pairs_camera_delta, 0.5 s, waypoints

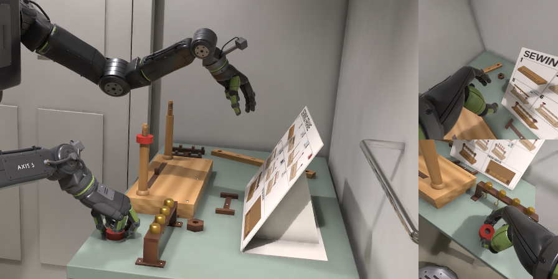R -217 207 1245, -7 84 53, 100 3 7, 33, tips 15 25 124, 24 73 125, 6 74 124, -10 41 58, -22 41 53. L 98 -87 1544, 23 97 6, -53 17 -83, 54, tips 15 -13 124, 24 -81 125, 7 -81 125, -10 -41 66, -22 -39 59. Base. Camera 547, 7 -96 -25

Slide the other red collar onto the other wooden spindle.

R: position x=+1 y=-20 z=-3 rotation rx=+0.0 ry=+0.0 rz=+0.1 grip=-15 thumb thumb_x=+0 thumb_y=+7 thumb_z=-1 index index_x=-1 index_y=-3 index_z=-1 middle middle_x=+0 middle_y=-5 middle_z=-1 ring ring_x=+0 ring_y=+1 ring_z=-2 little little_x=+0 little_y=+1 little_z=-2 | L: position x=+0 y=+0 z=+0 grip=+1 index index_x=+0 index_y=+0 index_z=+0 middle middle_x=+0 middle_y=+0 middle_z=+0 ring ring_x=+0 ring_y=+0 ring_z=+0 little little_x=+0 little_y=+0 little_z=+0 | base forward=+0 left=+0 turn_left=+0.0
